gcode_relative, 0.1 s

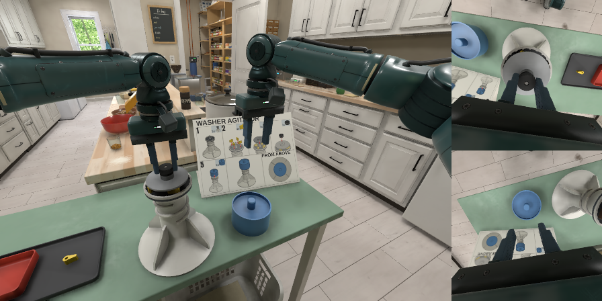R 533 -213 291, 0 0 -100, -16 99 0, 44. L 520 21 258, -1 0 -100, -7 100 0, 30. Base. Camera 117 -23 500, 86 -22 -47, -25 -97 0

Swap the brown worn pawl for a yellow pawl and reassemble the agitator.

T2 G91 G1 X0.0 Y0.1 Z0.0 A-0.2 B-0.1 C11.7 S0.1
